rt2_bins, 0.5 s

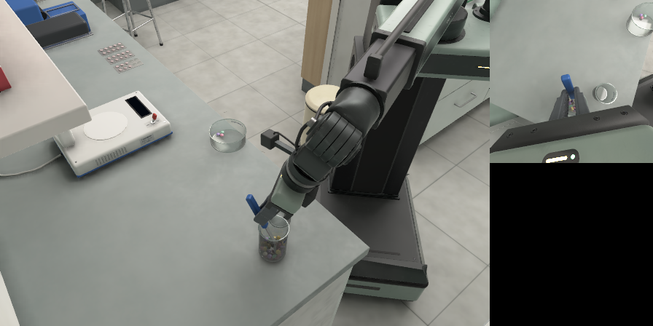R 619 -385 126, -9 -40 -91, -98 22 0, 15. Camera 1092 -348 767, -68 -11 -72, -14 99 -1

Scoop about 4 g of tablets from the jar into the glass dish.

0 128 128 142 128 128 128 255
